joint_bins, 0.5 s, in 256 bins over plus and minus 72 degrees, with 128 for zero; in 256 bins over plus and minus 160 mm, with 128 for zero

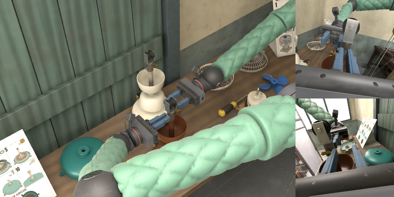R joints 77 10 -111 100 -122 -19 14, 552 374 299, -18 98 -3, 98 18 0, 36. L joints 5 92 -45 114 9 59 -134, 502 424 300, 18 -98 -2, -98 -18 0, 9. Torso joints 856. Camera -432 891 1440, 65 -28 -70, -45 -89 -6

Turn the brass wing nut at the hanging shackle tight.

119 132 136 136 124 139 107 83 128 128 128 128 128 128 128 0 128
